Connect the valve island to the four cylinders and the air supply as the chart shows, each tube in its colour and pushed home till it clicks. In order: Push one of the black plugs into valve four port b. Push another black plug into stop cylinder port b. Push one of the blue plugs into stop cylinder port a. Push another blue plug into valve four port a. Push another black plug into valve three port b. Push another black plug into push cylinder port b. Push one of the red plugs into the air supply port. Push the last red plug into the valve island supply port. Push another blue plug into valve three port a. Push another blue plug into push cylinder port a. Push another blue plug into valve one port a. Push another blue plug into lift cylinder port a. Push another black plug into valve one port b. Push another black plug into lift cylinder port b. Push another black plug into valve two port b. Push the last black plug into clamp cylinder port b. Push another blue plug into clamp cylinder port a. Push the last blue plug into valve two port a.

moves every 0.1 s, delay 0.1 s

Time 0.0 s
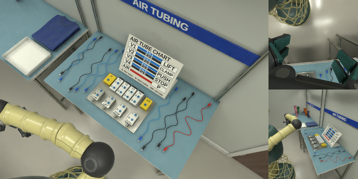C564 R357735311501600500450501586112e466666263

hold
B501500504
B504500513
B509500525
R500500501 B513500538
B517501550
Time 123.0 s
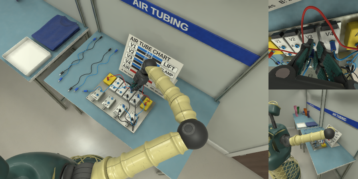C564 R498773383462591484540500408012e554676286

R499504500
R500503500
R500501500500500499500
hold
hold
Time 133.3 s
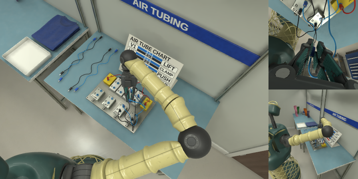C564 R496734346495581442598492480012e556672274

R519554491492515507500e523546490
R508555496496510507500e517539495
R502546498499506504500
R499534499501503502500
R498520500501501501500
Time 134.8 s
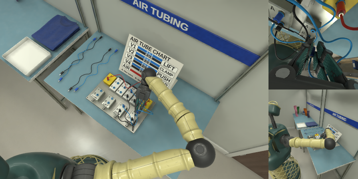C564 R504764342475575438593500463012e565693270

R500514500
R499514500
R499512500
R496507501
R492503502
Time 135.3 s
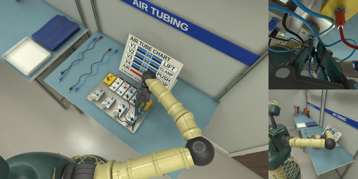C564 R504771342475575438593500463012e565694272

R490501503
R492501503
R495501502
R498502500
R500503500
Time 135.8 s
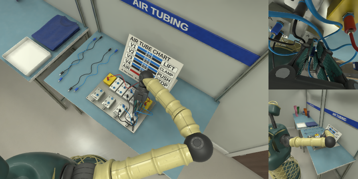C564 R501773343476575438593500463012e563692275

R500505500
R499506500
R499505500
R499503500
hold
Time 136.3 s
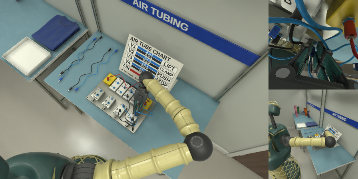C564 R501775344476575438593500463012e563692276

hold
R499504500
R499507500
R499509500
R499510500
R499511499
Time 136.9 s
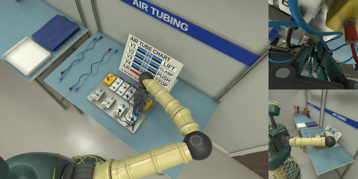C564 R501777344476574438593500463012e563692278

R500511499
R500508500
hold
hold
R499503500
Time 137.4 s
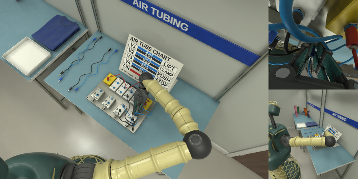C564 R501778343475574437593500463012e563692278

R499500500502501500514
R499499500501501500510
R499498499501500500500
hold
R499498500
